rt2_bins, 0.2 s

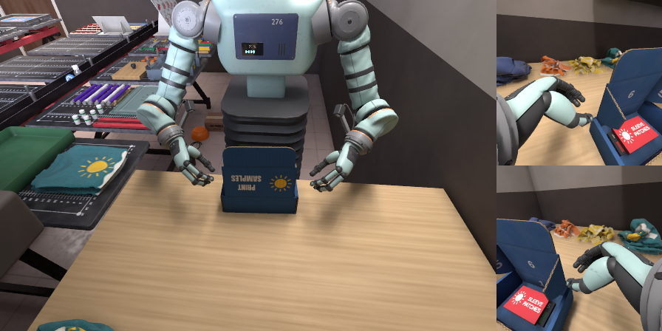R 480 -103 135, -5 74 -68, 100 6 0, 22, tips 13 22 104, 18 57 105, 3 57 105. L 463 151 126, 3 -74 -67, -100 -4 0, 25, tips 13 -21 105, 18 -58 105, 3 -58 105. Base. Camera 941 62 562, -76 -11 -64, -12 99 -3

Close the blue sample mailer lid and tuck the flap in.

0 124 122 156 116 121 126 193 128 131 128 128 127 128 128 128 128 128 131 120 130 128 102 93 128 137 128 128 119 128 128 120 128 128 128 128
